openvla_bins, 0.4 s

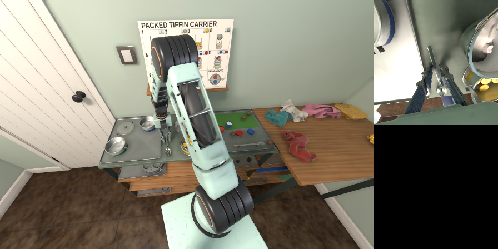R -132 91 806, 3 76 64, 97 -17 16, 24. Base. Head -20 48. Camera 688, 0 -67 -74

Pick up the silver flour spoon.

128 132 132 128 128 128 43 128 128 128 128 128
